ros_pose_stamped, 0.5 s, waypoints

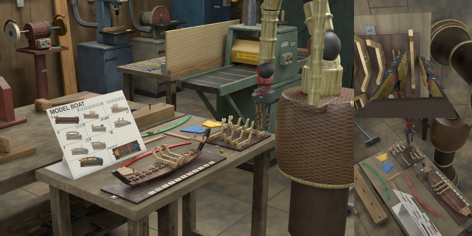R 381 -147 55, 0 0 -100, -100 -1 0, 27. Camera -837 1945 828, 62 -73 -29, -77 -64 0
pose: {position: {x: 0.3810, y: -0.1468, z: 0.0551}, orientation: {x: -0.712, y: 0.702, z: 0.002, w: 0.000}}
gripper: {position: 0.0265}

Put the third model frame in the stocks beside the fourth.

pose: {position: {x: 0.3820, y: -0.1477, z: 0.0309}, orientation: {x: -0.712, y: 0.702, z: 0.002, w: 0.001}}
